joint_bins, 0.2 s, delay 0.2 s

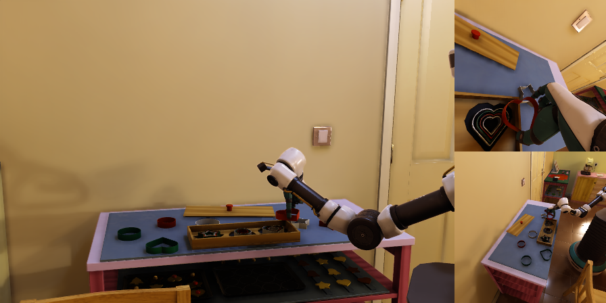R joints 57 6 70 -34 -108 61, 597 -383 89, -1 0 -100, 16 -99 0, 50, tips 15 3 124, 15 92 125, 6 44 66, -10 41 59, -22 41 54. Torso joints 270. Base. Camera 120 1009 532, 46 -87 -16, -89 -46 0

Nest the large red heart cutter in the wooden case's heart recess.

134 123 105 126 134 151 92 128 128 128 128 128 128 128 128 128 128 128 128 128 128 128 128 128 128 128
